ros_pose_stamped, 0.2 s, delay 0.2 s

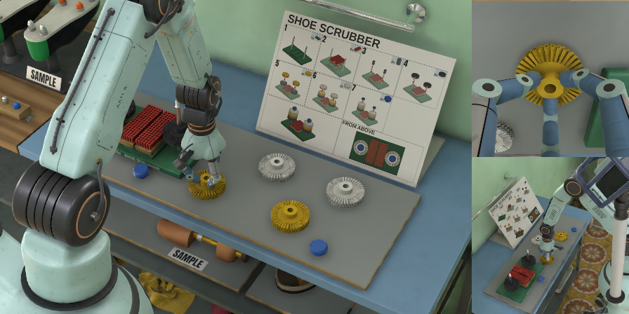R 395 109 45, 1 1 -100, 32 95 1, 23, tips 0 -20 146, 17 9 146, -16 10 146. Base. Camera -464 -836 1274, 52 52 -68, 68 -73 -4
pose: {position: {x: 0.3951, y: 0.1093, z: 0.0451}, orientation: {x: 0.164, y: 0.987, z: 0.004, w: 0.004}}
gripper: {position: 0.0231}
thumb: {thumb_x: 0.0000, thumb_y: -0.0200, thumb_z: 0.1462}
index: {index_x: 0.0174, index_y: 0.0094, index_z: 0.1460}
middle: {middle_x: -0.0163, middle_y: 0.0097, middle_z: 0.1464}
base: {forward: 0.0000, left: 0.0000, turn_left: 0.000}

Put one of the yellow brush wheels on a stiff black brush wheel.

pose: {position: {x: 0.3947, y: 0.1101, z: 0.0965}, orientation: {x: 0.164, y: 0.987, z: 0.004, w: 0.004}}
gripper: {position: 0.0080}
thumb: {thumb_x: 0.0000, thumb_y: -0.0069, thumb_z: 0.1407}
index: {index_x: 0.0020, index_y: 0.0010, index_z: 0.1378}
middle: {middle_x: 0.0002, middle_y: -0.0002, middle_z: 0.1371}
base: {forward: -0.0001, left: 0.0000, turn_left: 0.000}
